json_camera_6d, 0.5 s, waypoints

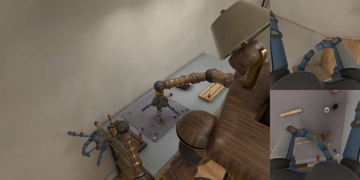R 206 190 1516, 11 77 63, -25 63 -73, 23, tips 0 -22 163, 146 0 158, 0 21 163, -146 0 157. L -314 366 1122, -85 51 8, -13 -37 92, 12, tips 0 16 163, 144 0 159, 0 -16 163, -143 0 160. Base. Camera 2023, -10 -77 -63
{"right": {"position": [0.206, 0.190, 1.516], "rotation": [0.961, 0.082, -0.263, -0.254, 0.633, -0.731], "gripper": 0.023, "thumb": [0.000, -0.022, 0.163], "index": [0.146, 0.000, 0.158], "middle": [0.000, 0.021, 0.163], "ring": [-0.146, 0.000, 0.157]}, "left": {"position": [-0.314, 0.366, 1.122], "rotation": [-0.504, -0.774, -0.384, -0.133, -0.370, 0.920], "gripper": 0.012, "thumb": [0.000, 0.016, 0.163], "index": [0.144, 0.000, 0.159], "middle": [0.000, -0.016, 0.163], "ring": [-0.143, 0.000, 0.160]}, "base": [0.000, 0.000, 0.000]}

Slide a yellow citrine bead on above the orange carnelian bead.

{"right": {"position": [0.185, 0.203, 1.515], "rotation": [0.960, 0.093, -0.265, -0.262, 0.635, -0.727], "gripper": 0.024, "thumb": [0.000, -0.022, 0.163], "index": [0.146, 0.000, 0.158], "middle": [0.000, 0.021, 0.163], "ring": [-0.146, 0.000, 0.157]}, "left": {"position": [-0.314, 0.366, 1.122], "rotation": [-0.502, -0.775, -0.384, -0.133, -0.370, 0.920], "gripper": 0.012, "thumb": [0.000, 0.016, 0.163], "index": [0.146, 0.000, 0.157], "middle": [0.000, -0.015, 0.162], "ring": [-0.147, 0.000, 0.156]}, "base": [0.000, 0.000, 0.000]}
